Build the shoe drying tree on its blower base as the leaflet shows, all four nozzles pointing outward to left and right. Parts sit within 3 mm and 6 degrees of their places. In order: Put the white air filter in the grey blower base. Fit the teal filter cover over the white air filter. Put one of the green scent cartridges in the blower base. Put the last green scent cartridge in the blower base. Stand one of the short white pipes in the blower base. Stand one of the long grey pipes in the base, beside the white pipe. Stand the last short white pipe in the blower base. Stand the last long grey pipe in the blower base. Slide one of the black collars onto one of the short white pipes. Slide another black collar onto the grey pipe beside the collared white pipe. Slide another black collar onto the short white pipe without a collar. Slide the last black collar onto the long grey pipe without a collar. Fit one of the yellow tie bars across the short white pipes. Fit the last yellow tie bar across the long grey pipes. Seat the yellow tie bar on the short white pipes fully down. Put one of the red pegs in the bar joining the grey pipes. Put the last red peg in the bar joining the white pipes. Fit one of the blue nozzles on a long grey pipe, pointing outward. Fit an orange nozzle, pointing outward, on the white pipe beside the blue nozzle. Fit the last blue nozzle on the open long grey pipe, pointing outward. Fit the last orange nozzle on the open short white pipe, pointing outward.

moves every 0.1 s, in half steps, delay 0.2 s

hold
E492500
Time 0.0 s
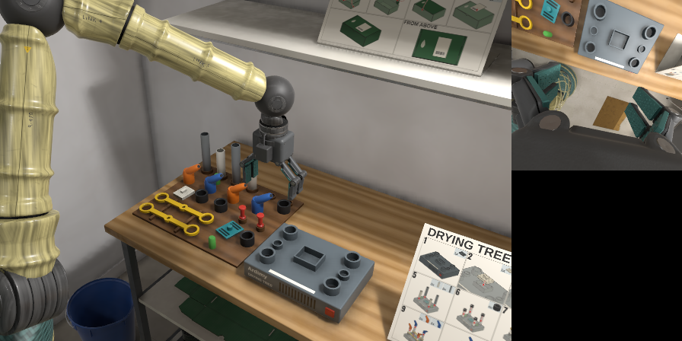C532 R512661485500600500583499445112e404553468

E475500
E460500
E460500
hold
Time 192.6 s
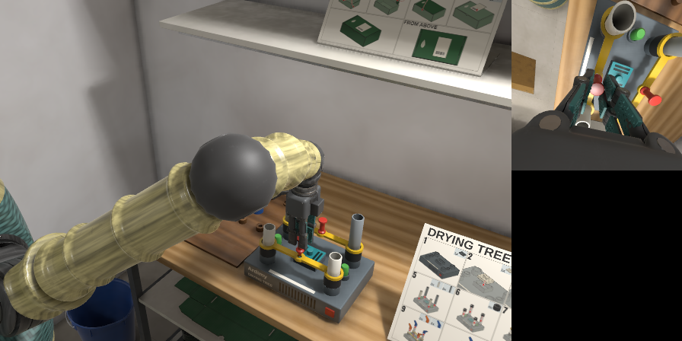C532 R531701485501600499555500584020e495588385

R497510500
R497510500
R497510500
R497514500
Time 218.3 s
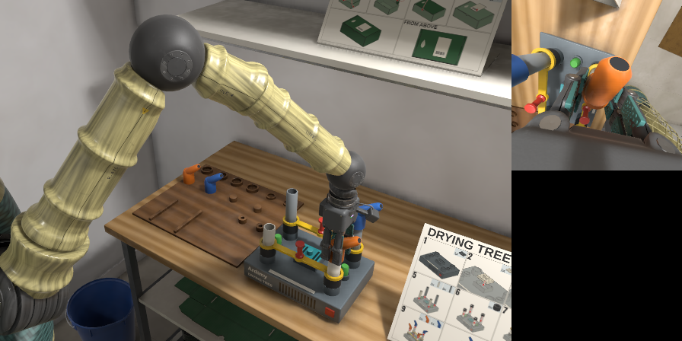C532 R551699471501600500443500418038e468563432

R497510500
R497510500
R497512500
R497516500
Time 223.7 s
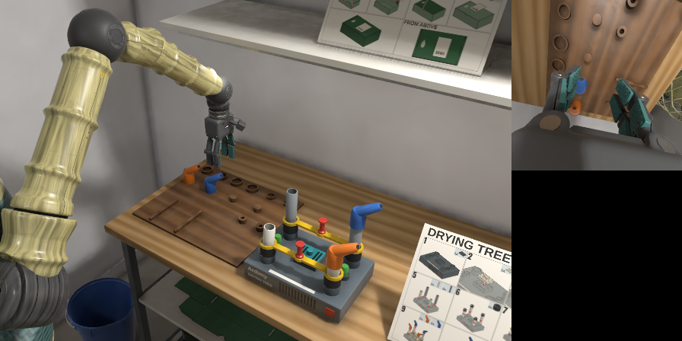C532 R470701587501600499443499418062e421579499

R461540557e518540531
R476536537e519532521
R487532521
R493526508
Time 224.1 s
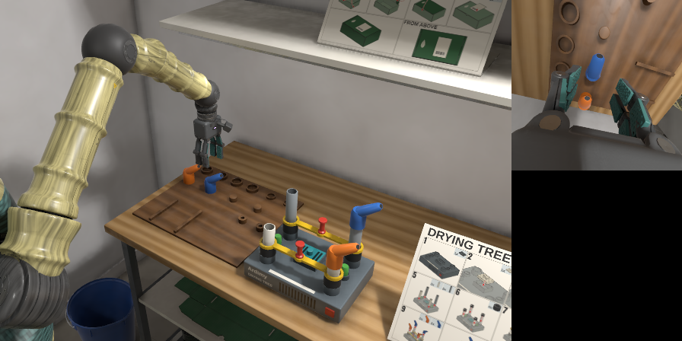C532 R461710600501600499443500418062e423588506

R497516503
R500508500
hold
R501500498
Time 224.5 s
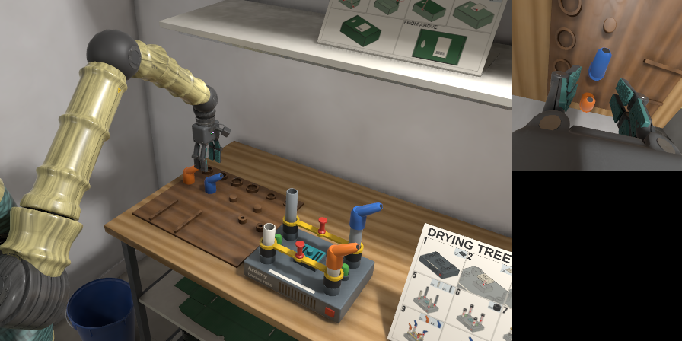C532 R460714601501600500443500418062e423590508

hold
hold
R500508500
R500518500
R500536500
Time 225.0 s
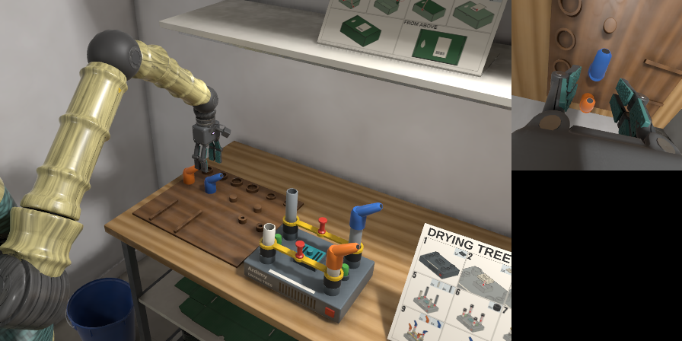C532 R460715601501600500443500418062e423590508

R501552498
R501564498
R500570500
R499562502
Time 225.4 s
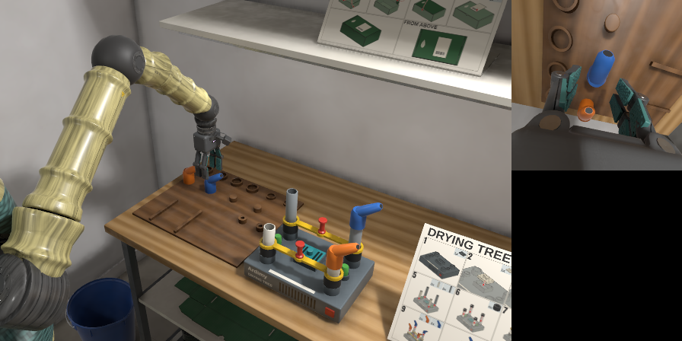C532 R461725600500600499443500418062e425596511

R497550500
R498532499
R498518499
R500506500
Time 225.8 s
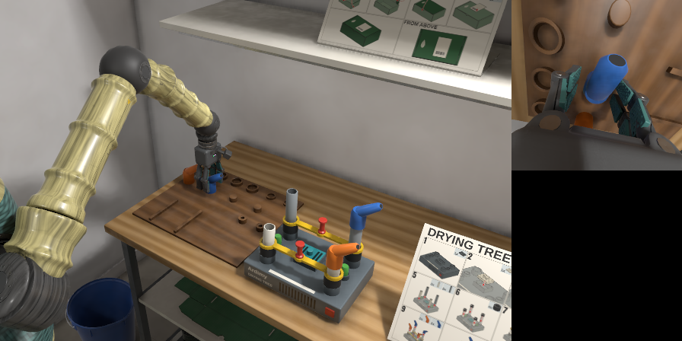C532 R460737601500600500443500418062e426602515

hold
hold
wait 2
R500500500500500500470
hold
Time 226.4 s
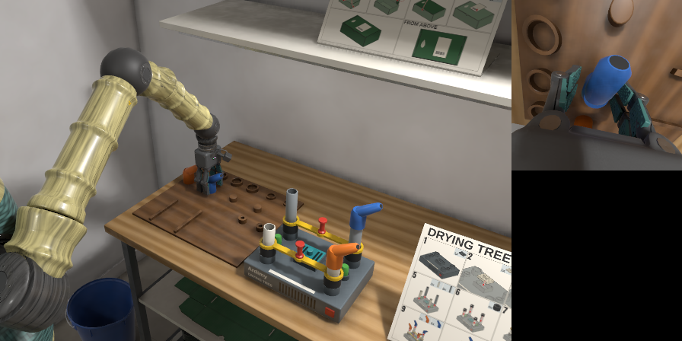C532 R460738601501600500443500418062e426603516

hold
hold
hold
R500500500500500500492
R500494500
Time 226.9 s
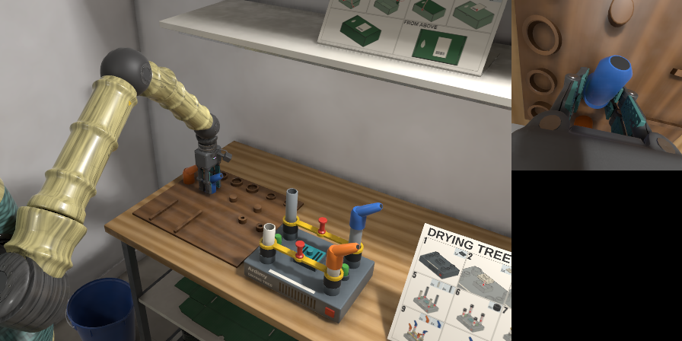C532 R460738601501600500443500418038e426603516

R500484500
R501470498
R502458494500496500500
R510450485500484500500e516464472
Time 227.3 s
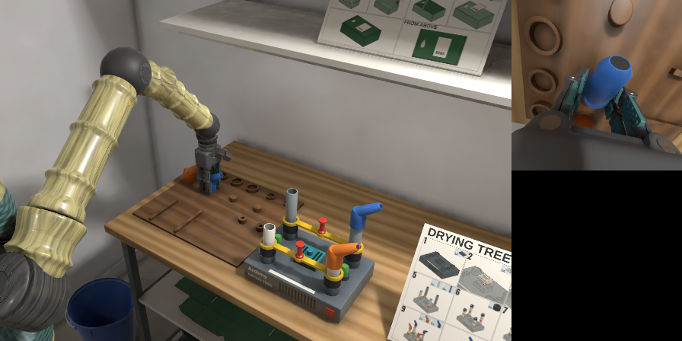C532 R461736601501600500443500418038e426601514

R524446473500468500500
R537442461500452500500
R545438449499440502500
R548438441499432502500
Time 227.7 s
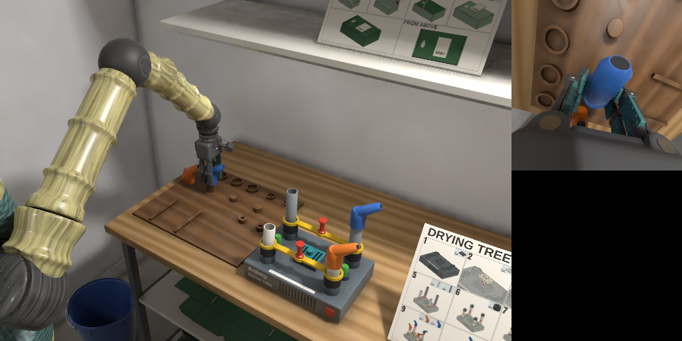C532 R464725596501600500458501409038e431591506

R554438438499428502500
R554442438500426500500e575460420
R554444438500426500500e576466415
R555446437498426499500e575474414
